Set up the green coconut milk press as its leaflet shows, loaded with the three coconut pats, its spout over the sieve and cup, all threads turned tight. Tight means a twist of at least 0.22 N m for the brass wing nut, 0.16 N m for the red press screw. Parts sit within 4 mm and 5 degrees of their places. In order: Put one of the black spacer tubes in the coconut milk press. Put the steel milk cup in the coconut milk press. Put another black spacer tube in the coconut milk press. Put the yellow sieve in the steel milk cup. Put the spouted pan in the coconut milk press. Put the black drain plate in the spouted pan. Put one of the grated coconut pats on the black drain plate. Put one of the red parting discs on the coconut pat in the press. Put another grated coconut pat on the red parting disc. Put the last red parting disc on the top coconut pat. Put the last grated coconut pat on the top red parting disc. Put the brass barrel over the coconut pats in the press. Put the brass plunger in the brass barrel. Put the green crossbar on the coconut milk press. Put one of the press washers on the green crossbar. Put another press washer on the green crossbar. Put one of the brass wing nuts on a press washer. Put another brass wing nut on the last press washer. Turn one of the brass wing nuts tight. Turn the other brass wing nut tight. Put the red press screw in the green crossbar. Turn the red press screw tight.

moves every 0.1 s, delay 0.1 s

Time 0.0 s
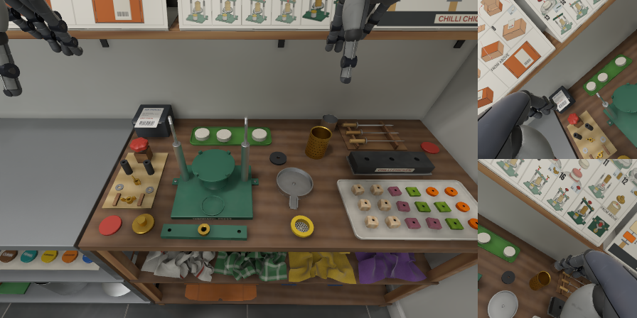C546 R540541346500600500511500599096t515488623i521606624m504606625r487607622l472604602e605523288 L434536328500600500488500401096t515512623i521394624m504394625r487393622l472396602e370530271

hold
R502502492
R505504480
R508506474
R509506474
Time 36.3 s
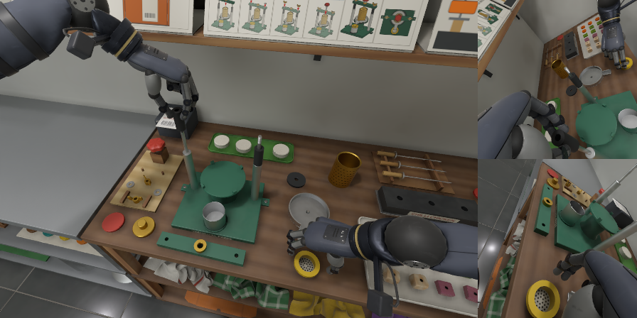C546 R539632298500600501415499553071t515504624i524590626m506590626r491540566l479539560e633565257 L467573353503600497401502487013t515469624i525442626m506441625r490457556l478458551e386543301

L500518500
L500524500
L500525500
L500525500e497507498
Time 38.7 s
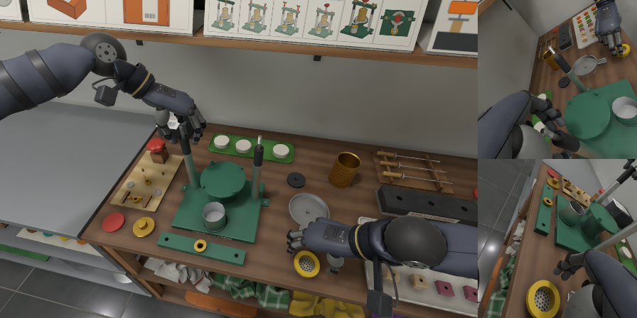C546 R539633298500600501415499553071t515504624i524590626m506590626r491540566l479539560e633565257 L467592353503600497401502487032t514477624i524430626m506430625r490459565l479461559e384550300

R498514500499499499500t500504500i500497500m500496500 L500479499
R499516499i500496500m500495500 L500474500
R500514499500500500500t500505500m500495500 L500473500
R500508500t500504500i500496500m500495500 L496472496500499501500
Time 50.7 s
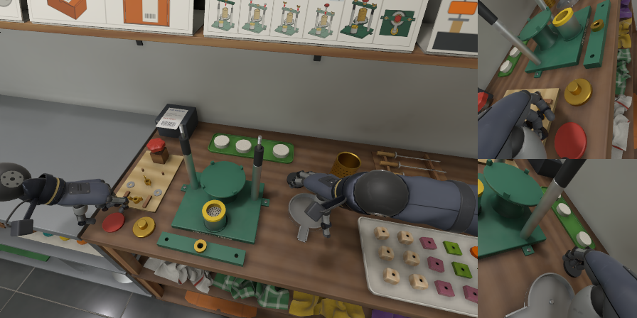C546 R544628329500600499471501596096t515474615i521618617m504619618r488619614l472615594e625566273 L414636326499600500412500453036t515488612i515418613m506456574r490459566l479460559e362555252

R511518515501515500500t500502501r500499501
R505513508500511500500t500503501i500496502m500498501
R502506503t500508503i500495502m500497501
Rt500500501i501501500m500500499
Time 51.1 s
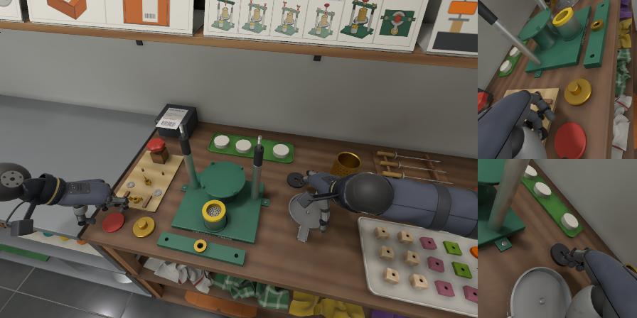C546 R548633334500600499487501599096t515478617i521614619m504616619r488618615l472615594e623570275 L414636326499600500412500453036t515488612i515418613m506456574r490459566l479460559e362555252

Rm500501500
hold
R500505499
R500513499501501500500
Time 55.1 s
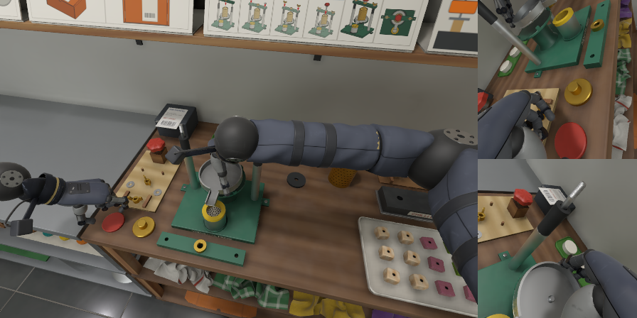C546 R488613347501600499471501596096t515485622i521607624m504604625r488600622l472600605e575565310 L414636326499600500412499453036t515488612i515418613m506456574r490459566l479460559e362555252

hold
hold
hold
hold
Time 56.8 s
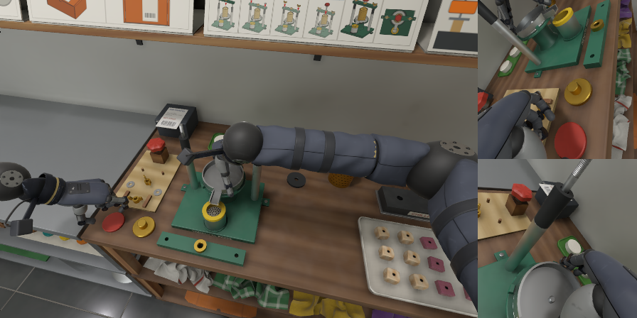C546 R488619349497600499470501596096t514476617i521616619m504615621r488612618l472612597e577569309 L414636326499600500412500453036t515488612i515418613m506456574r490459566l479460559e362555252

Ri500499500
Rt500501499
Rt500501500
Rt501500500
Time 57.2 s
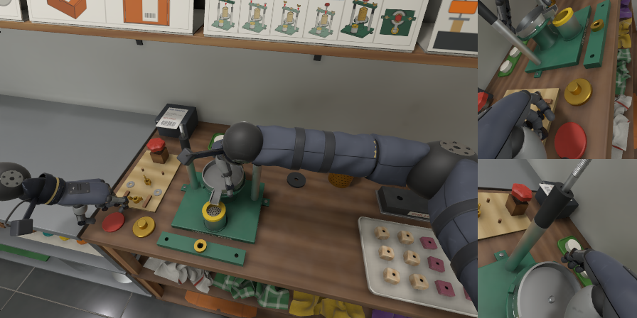C546 R488619349497600499470501596096t516478617i521616618m504616619r488616616l472613596e577569309 L414636326499600500412500453036t515488612i515418613m506456574r490459566l479460559e362555252

hold
Rt500500501
Rt499500500
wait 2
R500492500
R500484500
R500481499
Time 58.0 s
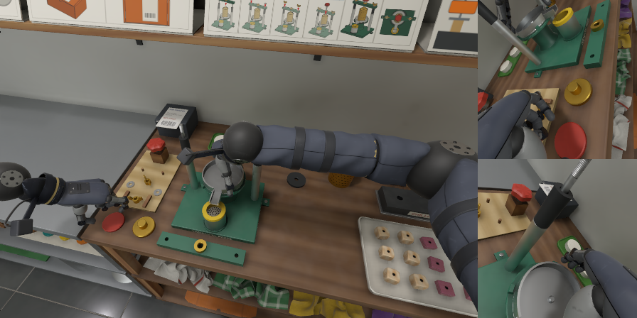C546 R488617349497600499470501596096t515478617i521616618m504616619r488616616l472613596e577567309 L414636326499600500412500453036t515488612i515418613m506456574r490459566l479460559e362555252

R500484499
R501491500
hold
hold
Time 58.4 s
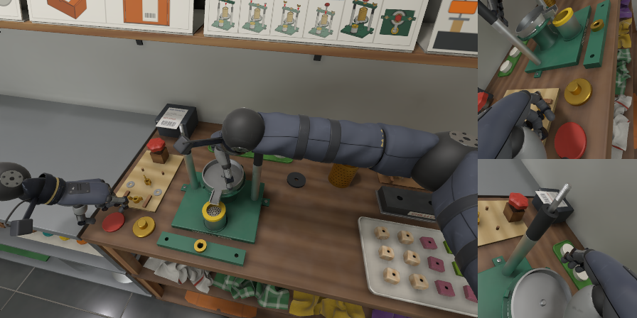C546 R489611349497600499470501596096t515478617i521616618m504616619r488616616l472613596e577565309 L414636326499600500412500453036t515488612i515418613m506456574r490459566l479460559e362555252

hold
Ri500499500
Rt500502501i501497502m501499501r500492502l500499501
Rt500506504i502493504m502495503r500460501l501479510
Rt500508505i502491506m502492505r501434479l505443504
Rt501509504m502492504r502438456l507430475
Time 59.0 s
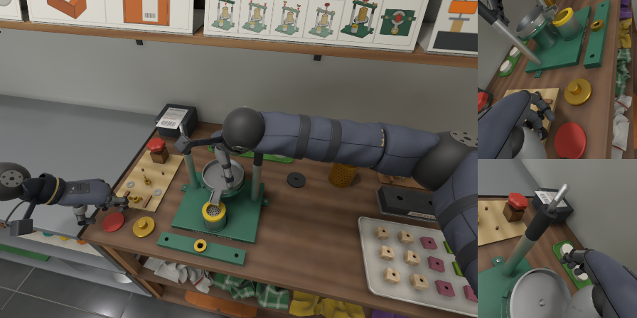C546 R489611349497600499470501596096t515481620i523611621m505613621r488589619l472599604e577565309 L414636326499600500412500453036t515488612i515418613m506456574r490459566l479460559e362555252

Rt501505502m501495503r502466456l505452455
Rr501491474
Rr501499488l501499483
Rl501501494
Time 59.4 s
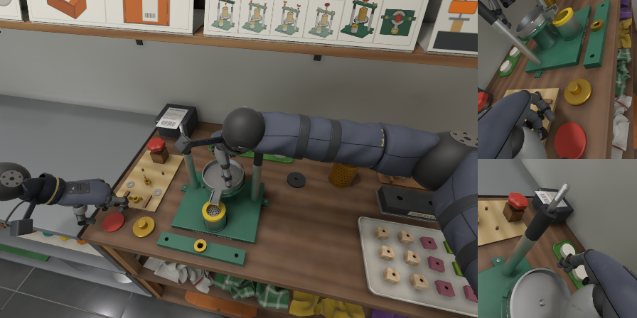C546 R489611349497600499470501596096t515488623i523606624m506607625r490540572l478538563e577565309 L414636326499600500412500453036t515488612i515418613m506456574r490459566l479460559e362555252

R500499501t500501500i500499500m500499500r500500498l501500498
R499493509r500500498l500500499
R499487520500499500500t500503501i500498501m500497500
R505483531500498500500m500497500
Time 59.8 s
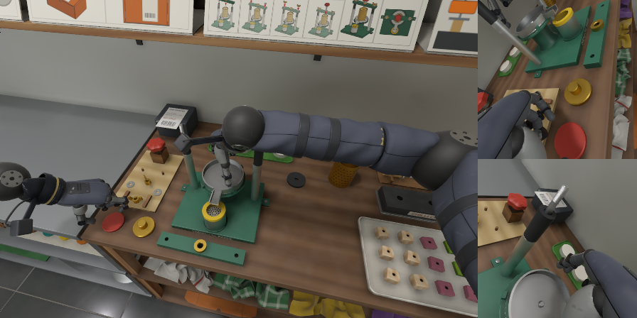C546 R488609352497600499470501595096t516489623i523604624m506606625r490540567l479539560e576563310 L414636326499600500412500453036t515488612i515418613m506456574r490459566l479460559e362555252

R514483537500497500500t500504501i500496501m500496500
R528487534501496500500t500506502m500499500r500500499
R540494526501496500500t500512502i500495501m500497501r500500497l500501498
R547501517501496500500t499503500i501500500m500499500r500500499l500501500
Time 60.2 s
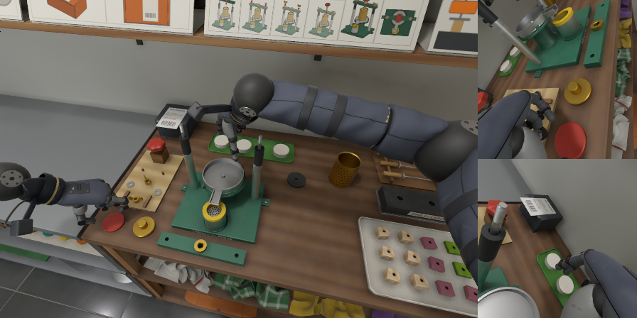C546 R497603366498600499465501594092t516494625i523600626m506602625r490540566l479539560e582560308 L414636326500600500412500453036t515488612i515418613m506456574r490459566l479460559e362555252

R549506509501496500500t500508501i500497501m500495500r500500499l500500499
R549511503500496499500t500497499i500499500m500498500r500500502l500500501
R548514500500496499500t500500499i500497499m500495500r500500501
R547518497500497500500m500496500
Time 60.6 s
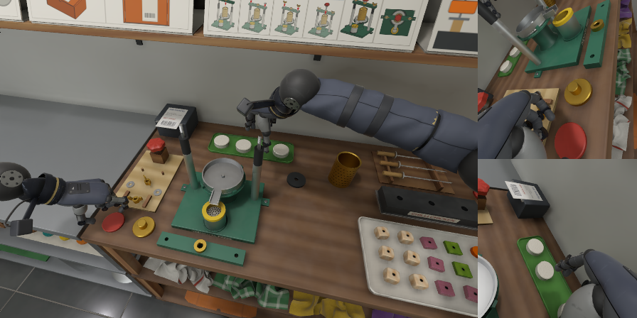C546 R518607370499600499460500592083t515500625i523597626m506599626r490540566l478539559e597562301 L414636326500600500412500453036t515488612i515418613m506456574r490459566l479460559e362555252

R545522494500497500500t500502499i500498499m500496499
R540529491500497499500t500502500i500499500m500499500
R535534490500497499500t500510501i500494501m500495500r500500499l501500499
R527538488500497500500t500503500i500496500m500496500r500500501l501500500
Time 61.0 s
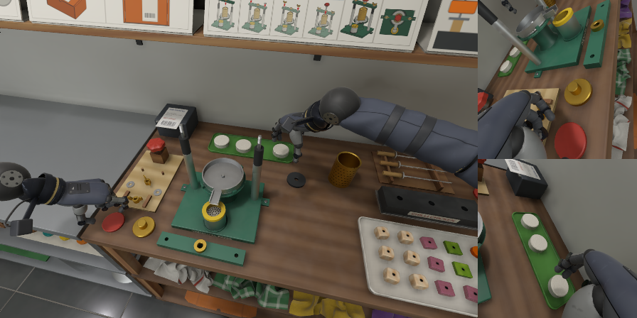C546 R536617367500600500455500590078t515501624i524595625m506594625r490540566l478539560e610568291 L414636326500600500412500453036t515488612i515418613m506456574r490459566l479460559e362555252

R520538489t500505500i500497500m500497500r500501500
R512532492500499500500t500513499i500493500m500494499r500501498l500500498
R505524495t500501500i500499500m500498500r499500500l500499500
R501513498t500496500i500499500r500499501l500500501
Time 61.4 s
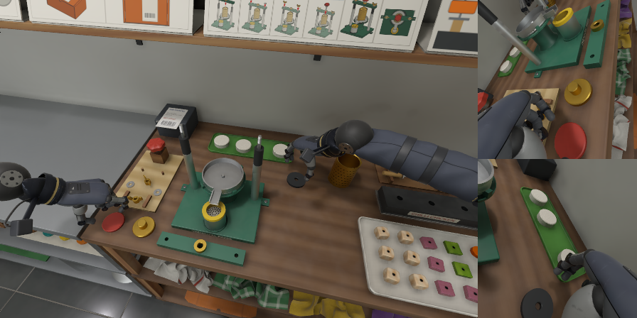C546 R544632363499600500453500588060t515512624i524588626m506588625r490541565l479539558e613573286 L414636326499600500412500453036t515488612i515418613m506456574r490459566l479460559e362555252

hold
hold
hold
hold
hold
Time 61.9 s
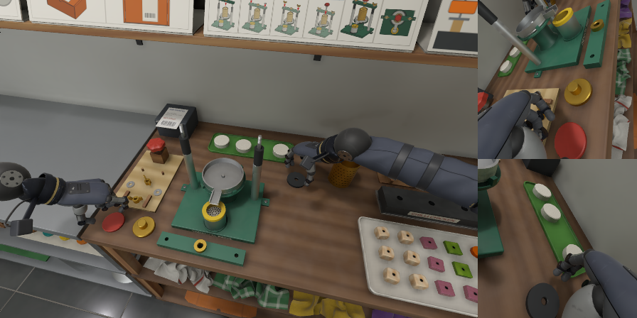C546 R544634363499600500453500588068t515505625i524589626m506588625r490540566l479539560e613574286 L414636326499600500412500453036t515488612i515418613m506456574r490459566l479460559e362555252

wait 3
R500508500501500500500
R501516500
R501518500
R500514500
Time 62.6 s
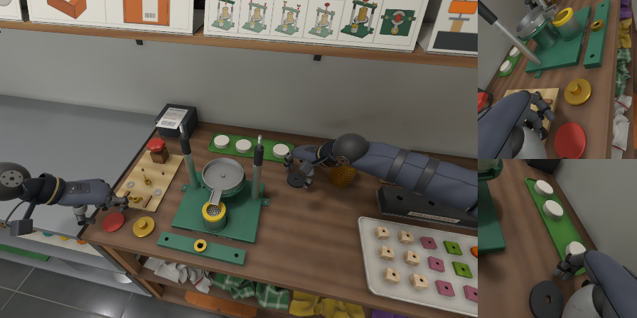C546 R544639363499600500453499588068t515505625i524589626m506589625r490540566l479539560e613576286 L414636326499600500412500453036t515488612i515418613m506456574r490459566l479460559e362555252

R500508500
hold
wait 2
R501501499
R501500499t500504500i500497500m500496500
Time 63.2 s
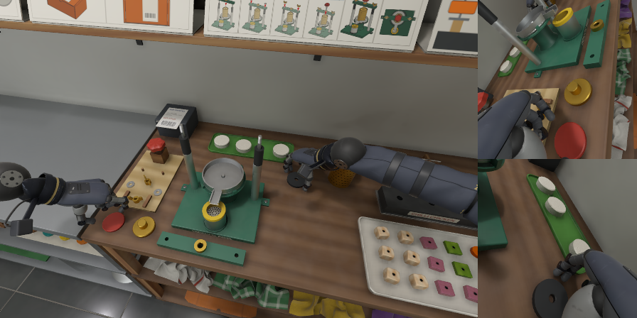C546 R544641363499600500453499588068t515505625i524589626m506589625r490540566l479539560e612577286 L414636326499600500412500453036t515488612i515418613m506456574r490459566l479460559e362555252

Rt500504500i500496500m500495500
Rt500504500i500496500
Rt500504500i500496500m500495500
Rt500504500i500496500m500495500
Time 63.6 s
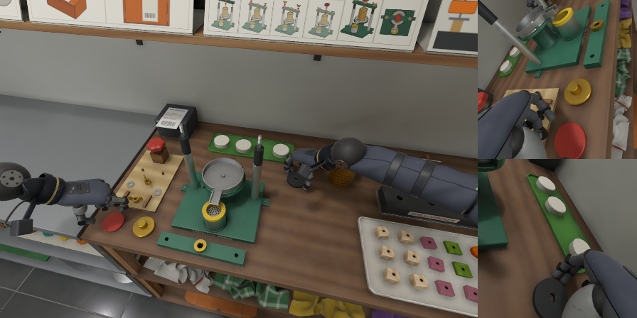C546 R544641363499600500453499588060t515508625i523584626m506583625r490540566l479539560e612577286 L414636326499600500412500453036t515488612i515418613m506456574r490459566l479460559e362555252

Rt500504500i500496500m500495500
Rt500504500i500495500m500495500
Rt500505500i500495500m500495500
Rt500499500i500495500m500501500
Rt500503500i500499500m500499500
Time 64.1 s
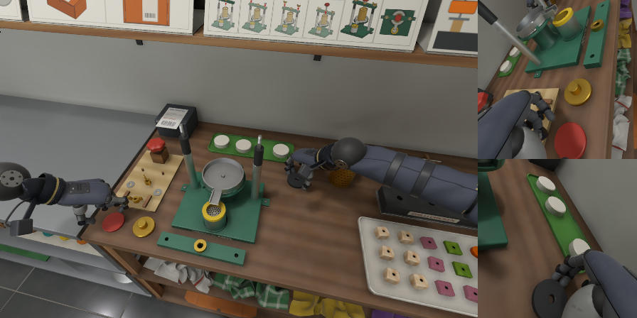C546 R544641363499600500453499588054t515510625i524579626m506578625r490540566l479539560e613577286 L414636326499600500412500453036t515488612i515418613m506456574r490459566l479460559e362555252

R500500500t500508499i500498499m500497499r500501498l500500498
Rr500500497
Rt500508500i500497500r500500497l501500497
Ri500496500m500496500r500500497
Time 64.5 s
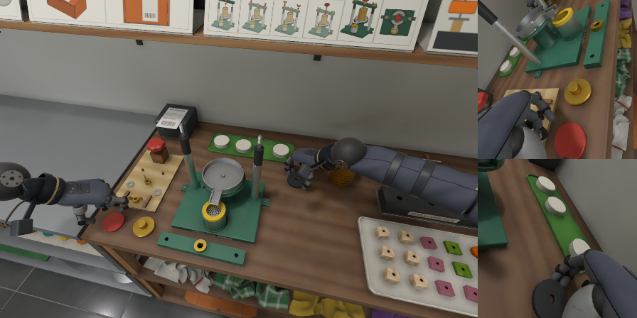C546 R544641363499600500453499588053t515511624i524579625m506578625r490540564l479539558e612577286 L414636326499600500412500453036t515488612i515418613m506456574r490459566l479460559e362555252

Rr500500497l501500498
Rr500500497l500500498
hold
R500498500m500496499r500501498l500500498
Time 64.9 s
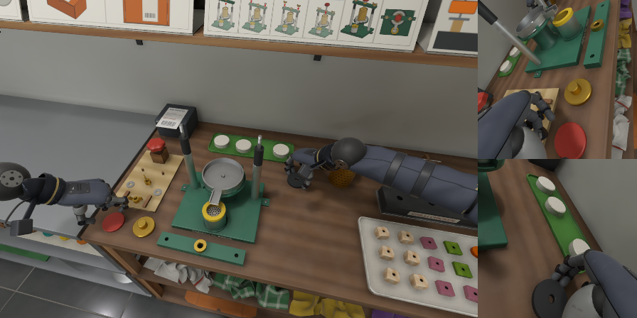C546 R544641363499600501453499588053t515511625i524578625m506578626r490540561l479540555e612577286 L414636326499600500412500453036t515488612i515418613m506456574r490459566l479460559e362555252

R499489500
R497476501
R491464502t501508499r499501499l500501499
R485456503500502500500
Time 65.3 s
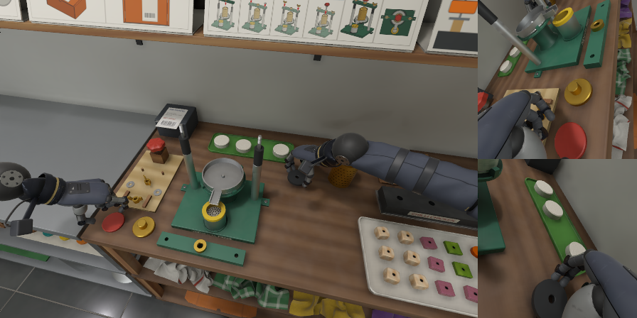C546 R543634363499600501453499588053t515510625i524578625m506578625r490541559l479540554e613573287 L414636326499600500412499453036t515488612i515418613m506456574r490459566l479460559e362555252

R478456503500503499500
R472459503500504499500
R464464503500506500500
R459469503500507500500
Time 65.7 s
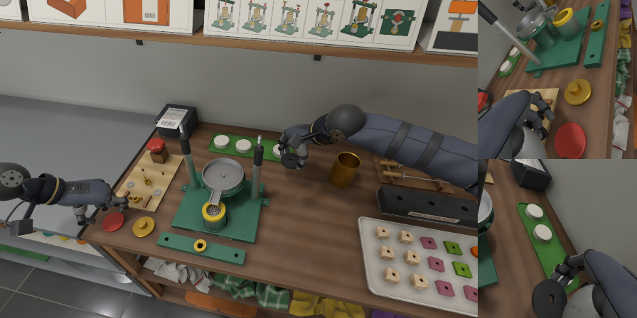C546 R533615364500600501458499591052t515511624i524578625m506578625r490541559l478541553e606566294 L414636326499600500412499453036t515488612i515418613m506456574r490459566l479460559e362555252

R456475502500508500500
R453480501500509500500
R451485499500509500500
R451490495500509500500
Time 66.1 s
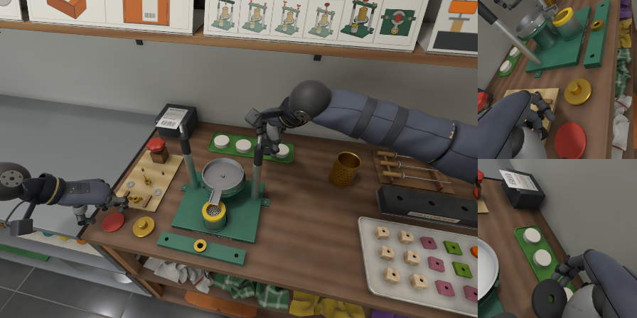C546 R513605365500600501470499595052t515511624i524578625m506578625r490541559l478541553e590562305 L414636326499600500412499453036t515488612i515418613m506456574r490459566l479460559e362555252

R452496488501509500500
R455503481501509500500
R466511473500507500500
R477518469500504500500e482513503
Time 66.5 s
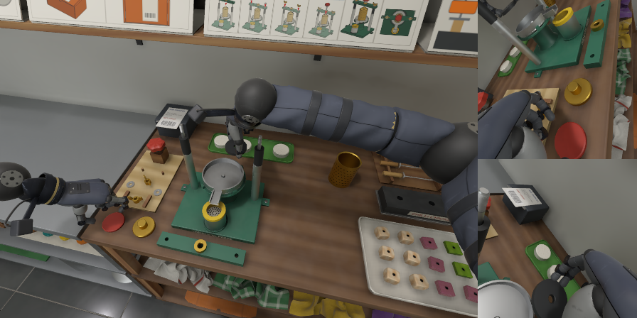C546 R493605359500600501483499598052t515511624i524578625m506578625r490541559l478541553e575562310 L414636326499600500412499453036t515488612i515418613m506456574r490459566l479460559e362555252

R488520474500502501500
R496517482
R500510491
hold
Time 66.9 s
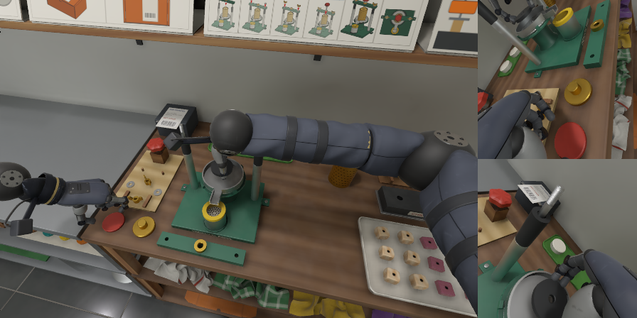C546 R488612349499600501486499599052t516511624i524578625m506578625r490541559l478541553e573566310 L414636326499600500412499453036t515488612i515418613m506456574r490459566l479460559e362555252

hold
hold
R501507500500500499500
R501513501500500498500
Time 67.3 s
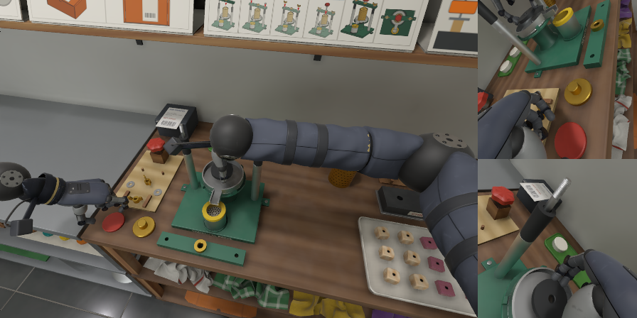C546 R489614349500600501486499599052t516511624i524578625m506578625r490541559l478541553e573567310 L414636326499600500412500453036t515488612i515418613m506456574r490459566l479460559e362555252

R501514500
R500510500501500499500t500506500i499497500m500497499
R500505500t500502500i500499500m500499500
Rt500499500i500501500m500501500
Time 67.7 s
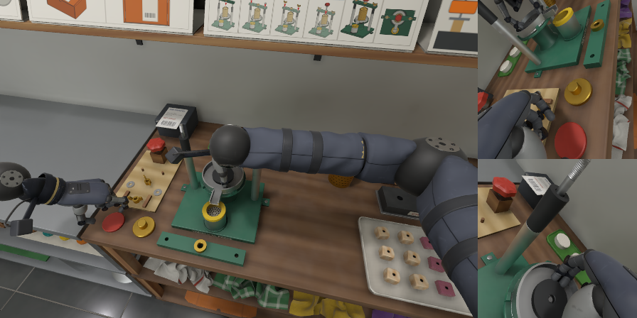C546 R489618349502600502486498599053t515510624i524578626m506578625r490541559l478541553e572569310 L414636326499600500412500453036t515488612i515418613m506456574r490459566l479460559e362555252

Rt500498500i500502500m500503500
Rt500497500i500503500m500504500
hold
Rt500499500i500502500
